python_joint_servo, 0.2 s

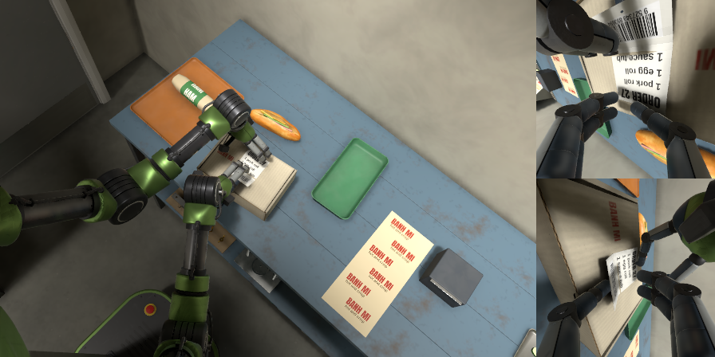R joints -37 14 93 -9 -92 30, 603 79 962, 84 9 -54, 54 5 84, 33, tips 0 -27 147, 12 23 147, -12 23 146. L joints -6 32 70 -5 -91 -85, 698 83 951, 15 -59 -79, 15 81 -57, 16, tips 0 15 144, 12 -18 146, -12 -18 146. Torso joints 687. Base. Camera 233 -238 2071, 35 21 -92, 66 -75 8
right.servo_j([-0.652, 0.249, 1.630, -0.154, -1.611, 0.519])
right.gripper.move(0.033)
right.move_thumb(0.000, -0.027, 0.147)
right.move_index(0.012, 0.023, 0.147)
right.move_middle(-0.012, 0.023, 0.146)
left.servo_j([-0.111, 0.562, 1.229, -0.087, -1.584, -1.492])
left.gripper.move(0.016)
left.move_thumb(0.000, 0.015, 0.144)
left.move_index(0.012, -0.018, 0.146)
left.move_middle(-0.012, -0.018, 0.146)
torso.move(0.687)
base.move(0.000, 0.000, 0.000)

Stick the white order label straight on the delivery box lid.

right.servo_j([-0.660, 0.236, 1.654, -0.153, -1.628, 0.524])
right.gripper.move(0.030)
right.move_thumb(0.000, -0.025, 0.145)
right.move_index(0.012, 0.023, 0.146)
right.move_middle(-0.012, 0.022, 0.147)
left.servo_j([-0.111, 0.562, 1.215, -0.086, -1.571, -1.491])
left.gripper.move(0.033)
left.move_thumb(0.000, 0.032, 0.148)
